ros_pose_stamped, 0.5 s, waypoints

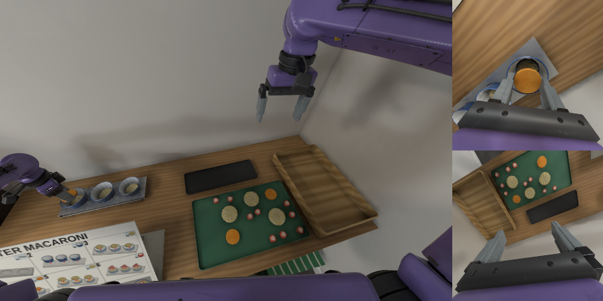R 467 -160 1278, 0 0 -100, 0 100 0, 94. L 437 677 908, -1 0 -100, 61 79 0, 53. Base. Head -2 49. Camera 128 -3 1530, 65 -3 -76, -4 -100 0
right_pose: {position: {x: 0.4673, y: -0.1600, z: 1.2779}, orientation: {x: -0.001, y: 1.000, z: 0.000, w: 0.001}}
right_gripper: {position: 0.0940}
left_pose: {position: {x: 0.4373, y: 0.6767, z: 0.9084}, orientation: {x: -0.321, y: -0.947, z: -0.001, w: 0.004}}
left_gripper: {position: 0.0533}
base: {forward: 0.0000, left: 0.0000, turn_left: 0.000}
head: {pan: -0.039, tilt: 0.860}

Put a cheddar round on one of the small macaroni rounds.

right_pose: {position: {x: 0.4674, y: -0.1602, z: 1.2778}, orientation: {x: -0.001, y: 1.000, z: 0.000, w: 0.000}}
left_pose: {position: {x: 0.4378, y: 0.6754, z: 0.8949}, orientation: {x: -0.321, y: -0.947, z: -0.001, w: 0.005}}
left_gripper: {position: 0.0484}
